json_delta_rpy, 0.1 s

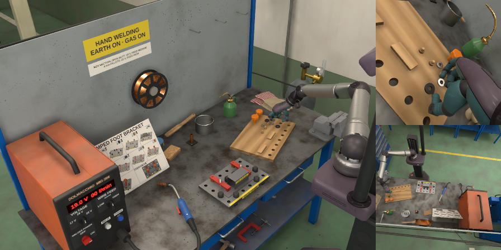R 619 -263 52, 0 0 -100, 80 61 0, 23, tips 16 20 107, 17 73 107, 7 43 74, -10 40 66, -21 39 60. Base. Camera -437 1335 1332, 63 -54 -57, -67 -74 -5

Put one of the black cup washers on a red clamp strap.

{"arm": {"position": {"x": -0.3, "y": 0.1, "z": -5.7}}}
